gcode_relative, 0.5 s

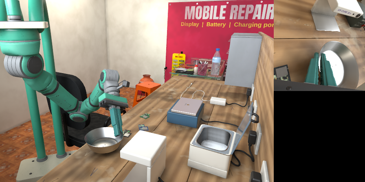R 337 343 55, 74 -5 -67, 31 -85 41, 6. Camera 1074 164 487, -90 31 -32, 33 94 0

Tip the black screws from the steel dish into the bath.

G91 G1 X-6.1 Y73.9 Z80.8 A-0.3 B-0.2 C10.2 S0.0
